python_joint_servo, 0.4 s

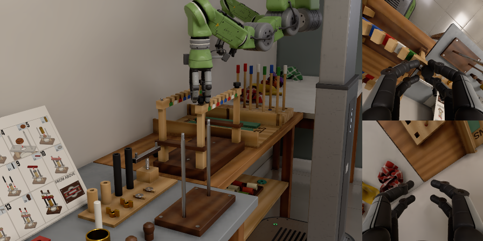R joints 21 -6 76 44 120 151 42, 504 -347 1038, 1 3 -100, 56 83 3, 33, tips 18 -25 146, 18 25 147, -18 24 146, -18 -25 147. L joints 77 -17 81 50 118 150 -14, 179 596 1021, 1 -1 -100, -57 82 -1, 15, tips 19 17 145, 18 -14 145, -18 -14 145, -18 12 144. Torso joints 801. Base. Camera -407 1739 1301, 48 -84 -26, -87 -49 -2
right.servo_j([0.362, -0.097, 1.325, 0.763, 2.089, 2.634, 0.729])
right.gripper.move(0.033)
right.move_thumb(0.018, -0.025, 0.146)
right.move_index(0.018, 0.025, 0.147)
right.move_middle(-0.018, 0.024, 0.146)
right.move_ring(-0.018, -0.025, 0.147)
left.servo_j([1.337, -0.304, 1.417, 0.866, 2.068, 2.623, -0.237])
left.gripper.move(0.015)
left.move_thumb(0.019, 0.017, 0.145)
left.move_index(0.018, -0.014, 0.145)
left.move_middle(-0.018, -0.014, 0.145)
left.move_ring(-0.018, 0.012, 0.144)
torso.move(0.801)
base.move(0.000, 0.000, 0.000)

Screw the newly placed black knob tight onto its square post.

right.move_middle(-0.018, 0.023, 0.147)
right.move_ring(-0.018, -0.024, 0.147)
left.servo_j([1.334, -0.302, 1.407, 0.878, 2.051, 2.638, 0.662])
left.gripper.move(0.021)
left.move_thumb(0.018, 0.019, 0.146)
left.move_index(0.018, -0.018, 0.146)
left.move_middle(-0.018, -0.018, 0.146)
left.move_ring(-0.018, 0.018, 0.146)
